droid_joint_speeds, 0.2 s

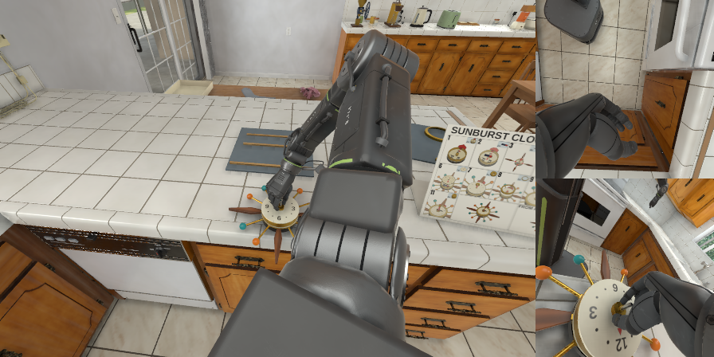R joints -16 114 -47 94 -1 51 39, 272 -494 66, 1 0 -100, 25 97 0, 8, tips 14 25 104, 14 55 105, 6 36 58, -8 34 53, -17 33 47. L joints 11 98 -30 83 73 -62 -110, 382 714 170, 28 85 -44, 16 41 90, 21, tips 10 -18 104, 17 -47 105, 0 -56 107, -8 -34 51, -18 -31 46. Torso joints 849. Base. Head -62 43. Camera 92 -73 605, 35 -64 -68, -88 -47 0

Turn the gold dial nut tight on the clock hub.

[0.18, 0.04, -0.26, 0.13, 0.33, -0.25, 0.09, 1.00, 0.000, 0.000, 0.000, 0.000, 0.000, 0.000, 0.000, 0.001, -0.009, 0.000, 0.000, -0.006, -0.002, 0.000, -0.005, 0.00, 0.01, -0.01, 0.00, 0.01, 0.01, 0.00, 0.74, 0.000, 0.000, 0.000, 0.000, 0.000, 0.000, 0.000, 0.000, 0.000, 0.000, 0.000, 0.000, 0.000, 0.000, 0.000, 0.000, 0.000, 0.000, 0.00, 0.00, 0.00]
